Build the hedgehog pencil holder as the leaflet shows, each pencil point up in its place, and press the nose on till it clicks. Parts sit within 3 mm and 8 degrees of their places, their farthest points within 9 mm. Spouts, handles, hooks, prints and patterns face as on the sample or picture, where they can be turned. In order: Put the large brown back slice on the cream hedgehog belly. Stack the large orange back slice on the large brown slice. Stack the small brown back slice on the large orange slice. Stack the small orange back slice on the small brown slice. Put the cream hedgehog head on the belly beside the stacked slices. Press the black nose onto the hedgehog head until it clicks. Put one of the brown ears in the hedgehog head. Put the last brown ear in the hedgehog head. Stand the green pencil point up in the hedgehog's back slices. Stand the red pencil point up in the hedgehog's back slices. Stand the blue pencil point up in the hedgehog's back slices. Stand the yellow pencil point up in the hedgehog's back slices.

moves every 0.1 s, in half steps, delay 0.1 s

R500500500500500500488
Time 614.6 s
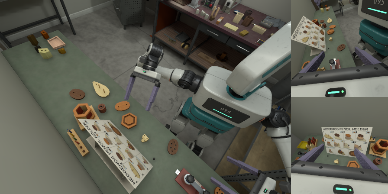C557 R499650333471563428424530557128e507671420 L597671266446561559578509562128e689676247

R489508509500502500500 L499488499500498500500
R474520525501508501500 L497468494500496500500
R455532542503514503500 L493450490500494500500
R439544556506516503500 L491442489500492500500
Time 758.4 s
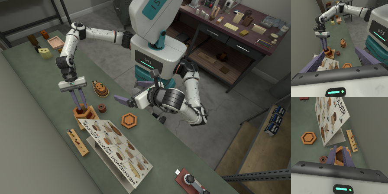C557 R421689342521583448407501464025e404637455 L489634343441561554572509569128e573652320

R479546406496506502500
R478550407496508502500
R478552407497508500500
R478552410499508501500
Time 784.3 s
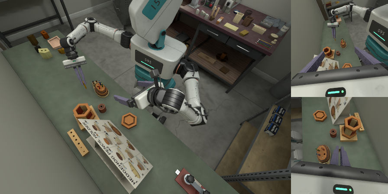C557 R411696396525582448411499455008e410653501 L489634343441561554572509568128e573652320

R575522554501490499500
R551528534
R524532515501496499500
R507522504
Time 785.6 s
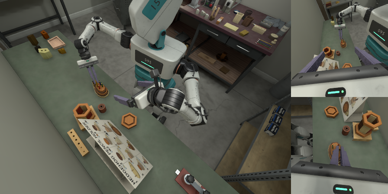C557 R425705406528582450413499451008e418657514 L489634343441561554572509568128e573652320

R500528500
R500520500
R499512501
hold
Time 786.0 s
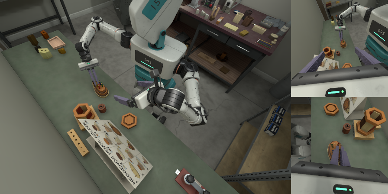C557 R425710406528582450413499451008e418657514 L489634343441561554572509568128e573652320

hold
hold
R500502500503500500510
R500502500503500500507
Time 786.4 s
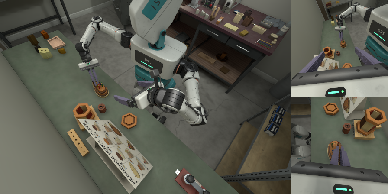C557 R425711406528582450413499451008e418657514 L489634343441561554572509568128e573652320

R500500500500500500500
hold
hold
hold
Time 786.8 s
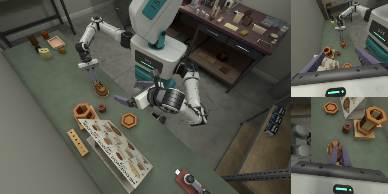C557 R425711406528582450413500451015e418657514 L489634343441561554572509568128e573652320

hold
hold
R500480500
R500458500
R499442501
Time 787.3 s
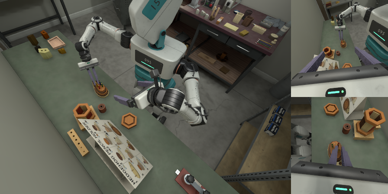C557 R425708406528582450413500451015e418657514 L489634343441561554572509568128e573652320

R497434503500500500540
R492422514500500500540
R487414526500500500540
R482412530500498500540
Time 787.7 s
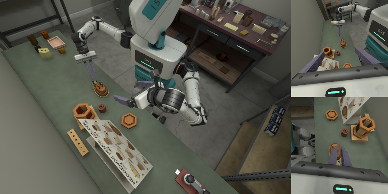C557 R424692409527582450413499451015e418656514 L489634343441561554572509568128e573652320

R482418530501498499540
R487436523501500499531
R492456514
R496476507
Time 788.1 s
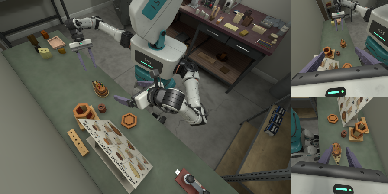C557 R421676414528582450413500451055e417656513 L489634343441561554572509568128e573652320

hold
hold
hold
hold
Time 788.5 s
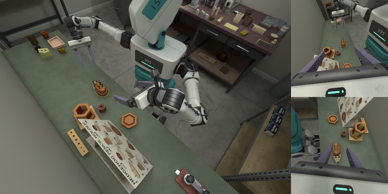C557 R420674415528582450413500451060e417655512 L489634343441561554572509568128e573652320

hold
hold
hold
hold
